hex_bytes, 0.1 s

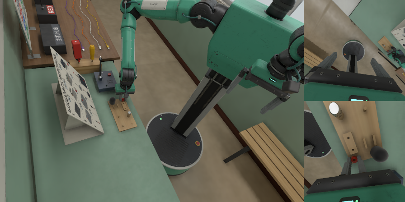R 28 844 678, 0 100 0, -96 0 -29, 20. L 396 331 341, 0 100 0, -85 0 52, 110. Base. Camera 866, 19 76 63, 97 -25 0

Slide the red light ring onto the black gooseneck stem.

7F880475A7F47FD78EFFF800800800800800800000800800800
